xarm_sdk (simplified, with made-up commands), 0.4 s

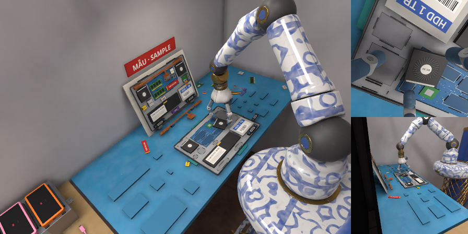R 470 -204 50, -12 0 -99, -1 100 1, 77, tips 0 -42 147, 47 31 146, -36 21 147. Base. Camera 40 474 775, 56 -49 -67, -73 -67 -12
arm.set_servo_cartesian([469.6, -203.7, 49.5, 179.7, -6.9, -179.5])
arm.set_gripper_position(460)
arm.move_thumb(0.0, -41.9, 147.1)
arm.move_index(46.7, 30.6, 146.0)
arm.move_middle(-36.0, 20.8, 146.9)
base.move(0.0, 0.0, 0.0)

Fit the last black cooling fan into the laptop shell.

arm.set_servo_cartesian([435.7, -154.2, 56.1, 179.2, -13.7, -179.4])
arm.set_gripper_position(414)
arm.move_thumb(0.0, -42.3, 147.0)
arm.move_index(36.7, 21.3, 146.5)
arm.move_middle(-36.7, 20.8, 146.8)
